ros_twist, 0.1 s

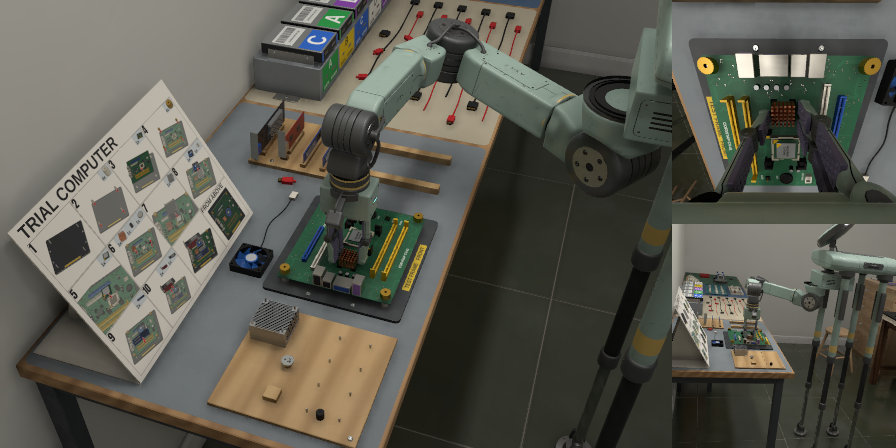R 609 176 42, 0 0 -100, 100 -1 0, 35. Base. Camera 302 1089 936, 26 -71 -65, -94 -33 -1

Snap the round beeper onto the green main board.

twist: {linear: {x: -0.003, y: 0.009, z: 0.079}, angular: {x: 0.00, y: 0.00, z: 0.00}}
gripper: {position: 0.035}
cmd_vel: {linear: {x: 0.000, y: 0.000}, angular: {z: 0.00}}
